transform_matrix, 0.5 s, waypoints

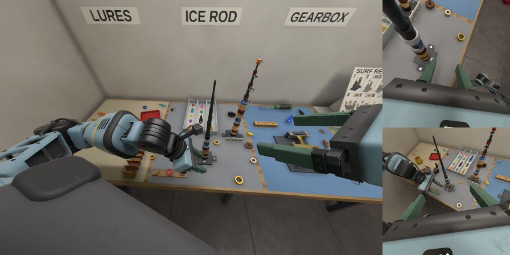R 414 -50 332, 38 68 -63, 87 -49 0, 110. L 420 103 95, 34 -50 -79, -84 -55 -1, 48. Base. Head 26 46. Camera 202 35 505, 63 30 -72, 44 -90 0
right matrix: 0.308 0.871 0.382 0.414 0.547 -0.490 0.679 -0.050 0.779 0.000 -0.628 0.332; gripper: 0.110
left matrix: 0.433 -0.835 0.338 0.420 -0.666 -0.550 -0.505 0.103 0.608 -0.007 -0.794 0.095; gripper: 0.048
base: 0.000 0.000 0.000
head: 0.452 0.800

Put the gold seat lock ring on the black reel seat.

right matrix: 0.308 0.872 0.382 0.414 0.547 -0.490 0.679 -0.050 0.779 0.000 -0.627 0.333
left matrix: 0.429 -0.841 0.330 0.417 -0.675 -0.542 -0.501 -0.004 0.600 -0.007 -0.800 0.065
head: 0.455 0.793
